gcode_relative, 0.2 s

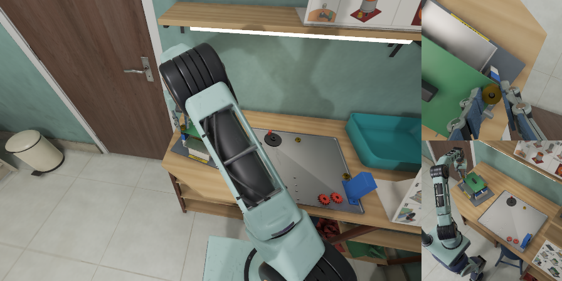R 544 354 160, 0 1 -100, -55 83 0, 27. Base. Camera -4 146 738, 63 9 -77, 14 -99 0

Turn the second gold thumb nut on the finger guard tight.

G91 G1 X0.6 Y0.0 Z-0.3 A-0.3 B-0.3 C12.6 S41.7
